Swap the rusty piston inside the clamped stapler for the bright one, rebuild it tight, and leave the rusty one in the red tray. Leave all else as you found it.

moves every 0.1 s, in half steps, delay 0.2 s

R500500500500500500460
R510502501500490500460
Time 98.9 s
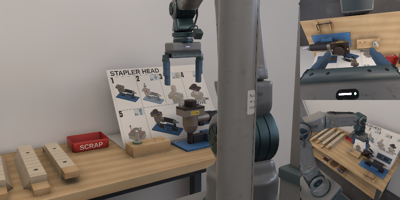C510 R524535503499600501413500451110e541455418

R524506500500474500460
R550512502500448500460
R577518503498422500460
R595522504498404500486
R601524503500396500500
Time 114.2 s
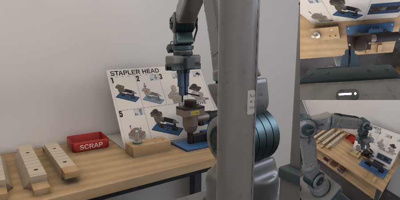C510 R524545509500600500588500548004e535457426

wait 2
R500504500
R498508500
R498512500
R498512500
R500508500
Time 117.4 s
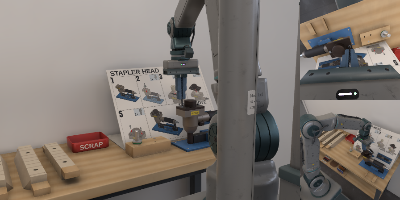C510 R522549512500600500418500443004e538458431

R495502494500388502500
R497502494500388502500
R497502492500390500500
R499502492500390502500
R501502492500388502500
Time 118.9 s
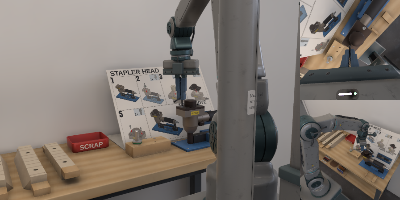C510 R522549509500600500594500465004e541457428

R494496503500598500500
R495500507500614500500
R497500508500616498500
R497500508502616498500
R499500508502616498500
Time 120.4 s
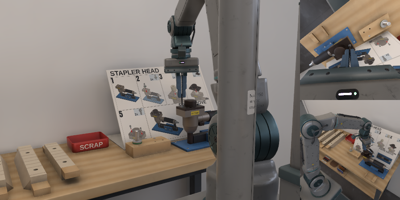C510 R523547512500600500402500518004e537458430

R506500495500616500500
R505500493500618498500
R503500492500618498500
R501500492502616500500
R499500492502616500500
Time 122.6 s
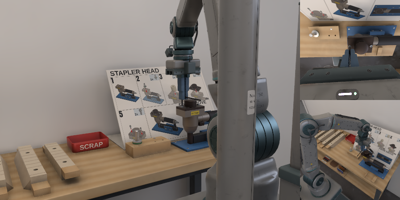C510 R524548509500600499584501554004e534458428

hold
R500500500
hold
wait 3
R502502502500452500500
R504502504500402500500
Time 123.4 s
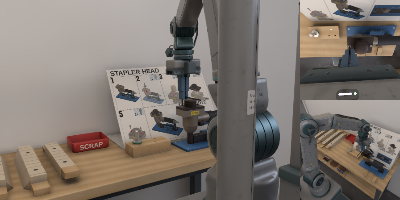C510 R524548509500600500584501554004e534458427

R507500505500382500500
R505500508500382500500
R503500508500382500500
R501500510500382500500
R501500510500380500500
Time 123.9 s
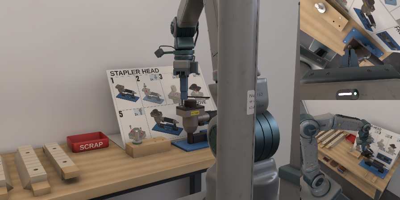C510 R525548510500600500509500600004e536458429

R499500510500380500500
R497500508500382500500
R495500508500382500500
R493500507502382500500
R492500505502380502500
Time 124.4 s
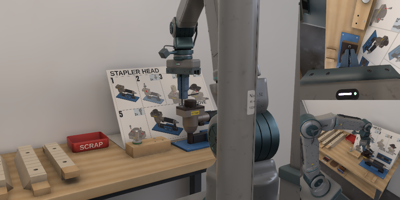C510 R524549512500600499414500552004e536458431

R492500503500380502500
R492500501500382500500
R492500499502382500500
R492500497502380502500
R494500497500380502500
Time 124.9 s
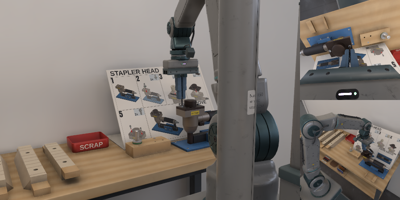C510 R522548512500600499416500446004e538458431

R495500494498382502500
R497500492500382502500
R499500492500380502500
R501500492500380502500
R503500494498382500500
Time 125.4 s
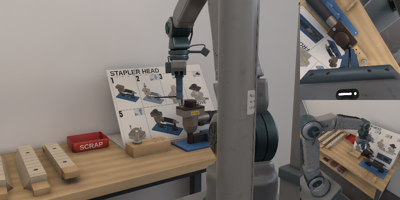C510 R521548510500600500512500401004e540458430

R505500493500382500500
R506500495500388502500
R504500498500430502500
R502500500498476500500
R500500500
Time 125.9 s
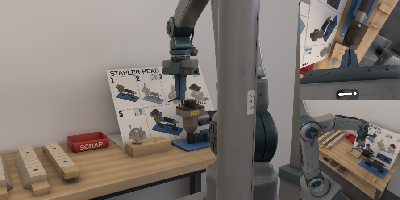C510 R522548508499600500593501463004e541457428

R500500500500500500500
hold
R500494500500510500500
R498490500500526500500
R496492502500562500500
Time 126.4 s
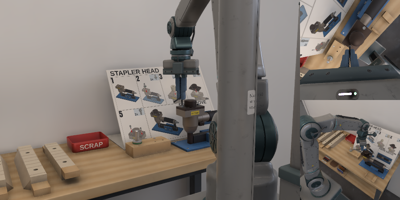C510 R522548508500600500593500464004e541457429

R494498505502596498500
R495500507502612498500
R495500507500616500500
R499500508500616500500
R499500510500616498500
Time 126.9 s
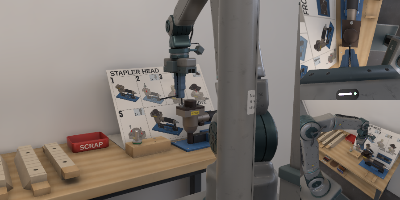C510 R521547509500600500543500410004e540457429

R501500510500618498500
R503500508502618500500
R505500508502616500500
R507498505500616500500
R507500505500616500500
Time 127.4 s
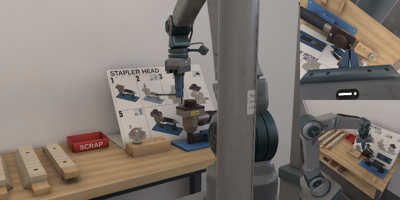C510 R521547512500600500439500421004e538458431

R510500503500618498500
R510500499500618498500
R508500499502616500500
R508500497502616500500
R508498495500618500500
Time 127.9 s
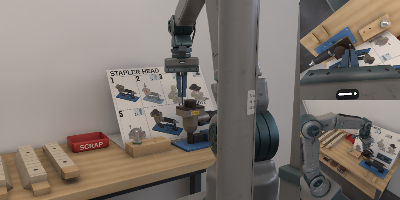C510 R524547513500600500402500518004e537458431

R505500493500618498500
R505500492500616498500
R503500492502616500500
R501500492502616500500
R499500490500616498500
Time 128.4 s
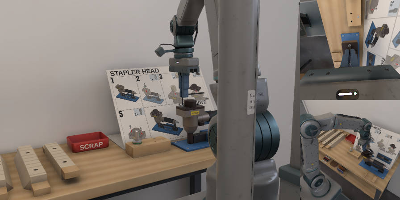C510 R525547511500600500471500596004e536458429

R497500492500618498500
R495500492500618500500
R493500495502608500500
R496500496500568498500
R500502498500526500500
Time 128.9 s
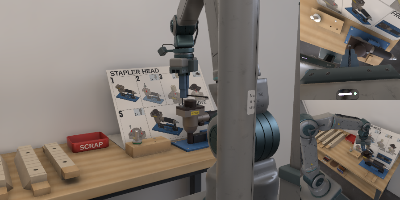C510 R525547509500600500572500570004e535457427

R500502500500504500500
R500502500
R500506500
R500508500
R500506500
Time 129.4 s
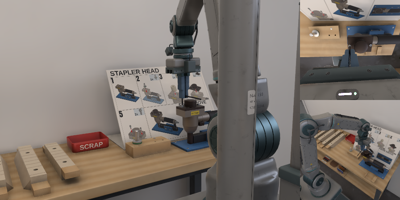C510 R524548509500600500584500554004e535457427

hold
hold
R504500502500452500500
R507500505500402500500
R507500507498382502500
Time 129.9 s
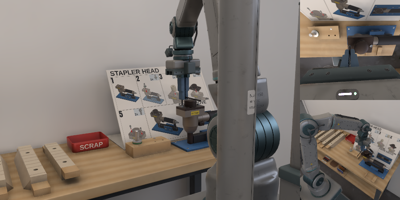C510 R524548509500600500582500558004e535457427

R505500508498382500500
R503500510500382500500
R501500510500380500500
R499500510500380502500
R497500508500382502500
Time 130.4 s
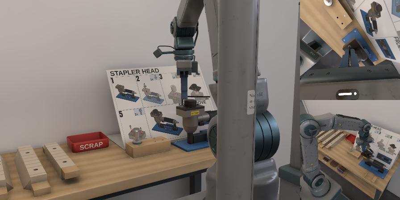C510 R525548511500600500486500599004e536458429

R495500508500382500500
R495500507500382500500
R492500505500382502500
R492500503500380502500
R492500501500380502500
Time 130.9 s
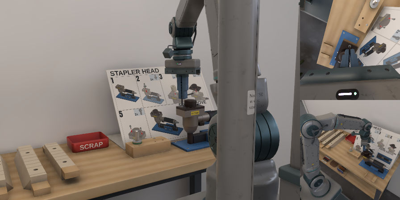C510 R524548512500600499405500531004e537458431

R492500501500382502500
R492500499500382502500
R494500497502380500500
R493500495502380502500
R495500492500382502500
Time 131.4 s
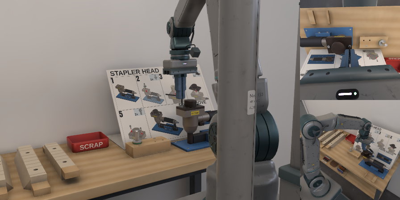C510 R522548512500600499430499428004e538458431

R497500492498382502500
R499500492500380500500
R501500492500380502500
R503500492498382502500
R505500493498382500500
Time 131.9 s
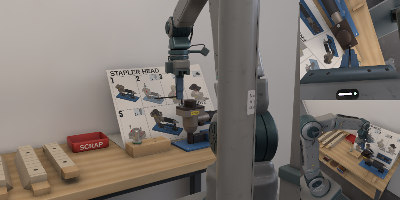C510 R521548509500600500544500410004e540458429

R508500495500388500500
R506500497500430500500
hold
hold
R500500500500500500500
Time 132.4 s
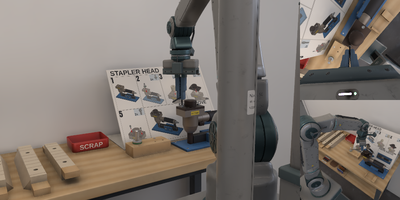C510 R522548508500600500594500465004e541457428

hold
R500500500500502500500
R500494500500510500500
R498490500500524500500
R496492502500560500500
R492498505500596500500
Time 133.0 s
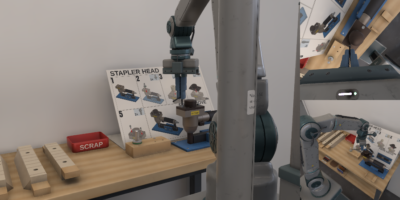C510 R522547508500600500590500457004e541457428

R493500507500614500500
R497500508502616498500
R499500508502616498500
R499500508500616500500
R501500508500618500500
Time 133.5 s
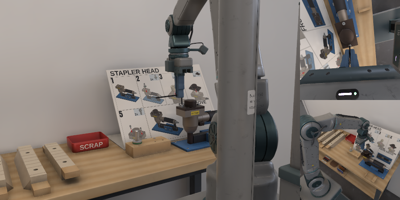C510 R521547510500600500512500401004e540458429

R503500508500618500500
R505500508502616500500
R507500507502616498500
R508500505500618498500
R508500503500618500500
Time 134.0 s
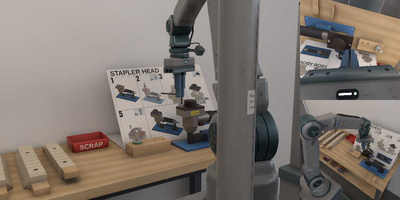C510 R522547512500600500417500444004e538458431

R510498499500616500500
R510498497500616500500
R508500497502616500500
R508500495502616498500
R505500493500618498500
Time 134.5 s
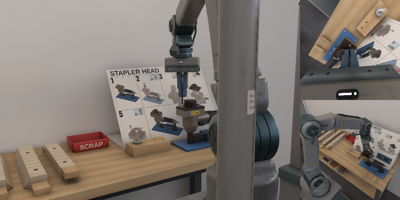C510 R524547512500600500413500548004e537458430

R503500494500618500500
R503500492500616500500
R501500490502616498500
R499500490502618498500
R497500492500618500500
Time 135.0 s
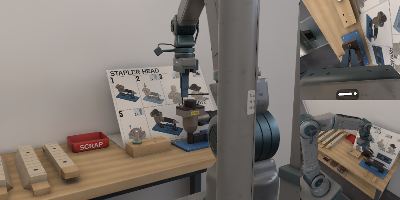C510 R525547510500600500503500600004e536458428

R495500494500616500500
R493500495500608498500
R496502496500568498500
R500502498500524500500
R502502500
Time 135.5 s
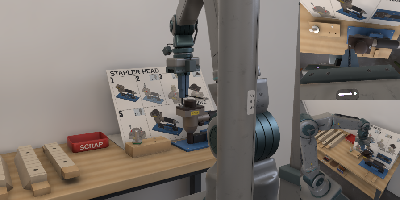C510 R524547509500600500583500556004e535457427

R500502500
R500506500500500500500
R500508500
R500506500
hold
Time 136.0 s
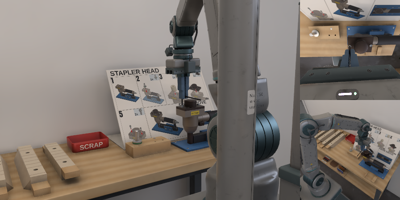C510 R524548509500600500584500554004e535457427

hold
R504502502500452500500
R507500505500402500500
R507500507500382500500
R505500508500380500500
R503500508500382500500
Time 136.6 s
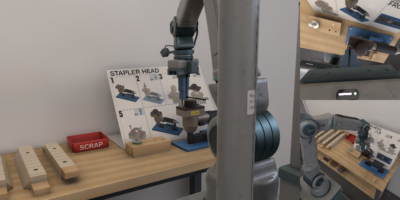C510 R525548509500600500551500586004e536458428

R501500510498382500500
R499500510498380500500
R497500508500380500500
R495500507500382502500
R495500507500382502500
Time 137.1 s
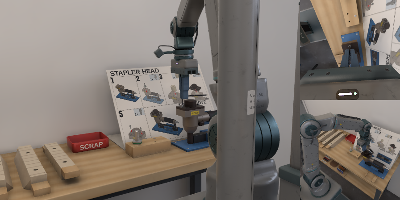C510 R525548511500600499444501583004e536458430

R492500505500382502500
R492500503500382500500
R492500501500380500500
R492500499500380502500
R492500497500382502500
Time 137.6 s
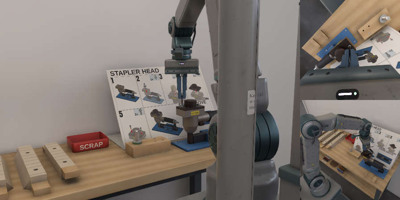C510 R523548512500600500401500487004e538458431

R494500497500382500500
R495500494500380500500
R495500492500380502500
R497500492500382502500
R499500492498382500500
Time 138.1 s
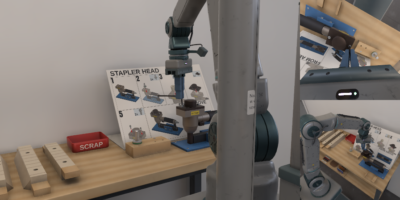C510 R521548511500600500468500405004e539458430

R501500492498380500500
R503500492498380502500
R505500493500382502500
R508500495500390502500
R506500497498432500500
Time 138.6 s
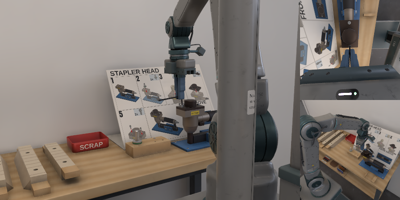C510 R522548509500600500571500430004e541457429

R502500500498476500500
R500500500500496500500
hold
hold
R500496500500510500500
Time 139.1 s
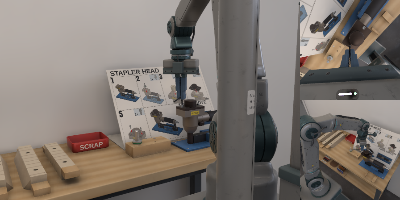C510 R522548508500600500594500465004e541457428

R498490500500526500500
R496492502500562500500
R494496505500596498500
R493500507500612498500
R495500508502616498500
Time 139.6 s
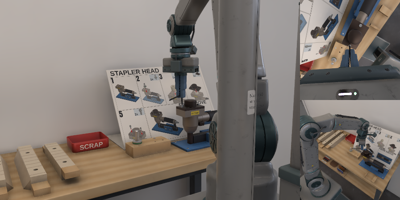C510 R522547509499600500577500436004e541457429

R499500508502616500500
R501500508502616500500
R503500510500618500500
R503500510500618500500
R505500508500616498500
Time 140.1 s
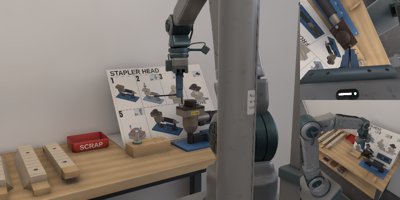C510 R521547511500600500479500402004e539458430

R505500506500616498500
R506500503500616500500
R508500501502618500500
R510498499502618500500
R510500499500616500500
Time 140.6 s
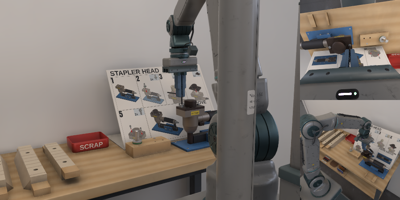C510 R523547513500600500403500474004e538458431

R508500497500616500500
R508500495500618498500
R505498493500616498500
R505500493502616500500
R503500492502618500500
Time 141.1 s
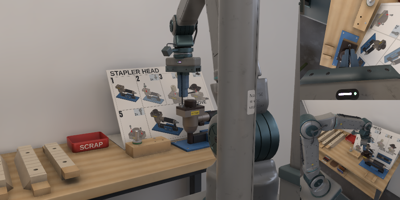C510 R525547512500600500442500581004e537458430

R501500490500618498500
R499500492500616498500
R497500492500616500500
R495500492502616500500
R493500495500610498500
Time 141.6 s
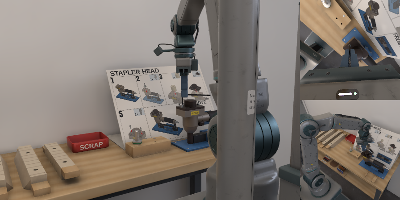C510 R525547510500600500536500593004e536457427

R496502496500568498500
R498502500500524500500
R502502500
hold
R500506500
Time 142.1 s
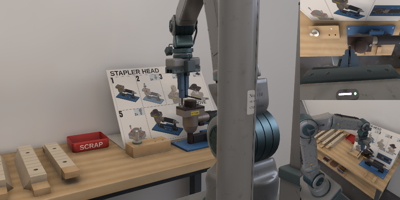C510 R524547509500600500584500554004e535457427

R500508500
R500506500
hold
hold
R502502502500454500500
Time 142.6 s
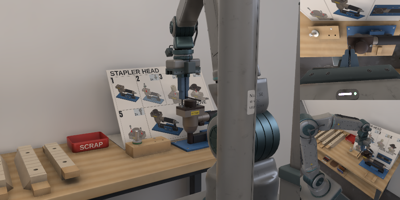C510 R524548509500600500584500554004e535457427

R507500505500404500500
R507500507500386500500
R505500508498384500500
R503500508498384500500
R501500508500384500500
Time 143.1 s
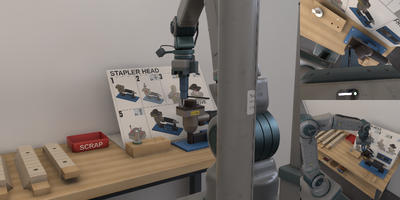C510 R525548510500600500511500599004e536458428

R499500508500386502500
R497500508500386500500
R497500508500384500500
R495500507500384500500
R492500505500384502500
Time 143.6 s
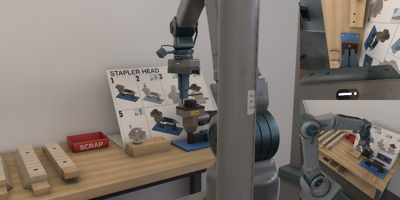C510 R524548512500600500424500565004e537458430

R492500505500384500500
R492500503500386500500
R492500501500386500500
R492500499500384502500
R494500497500384502500
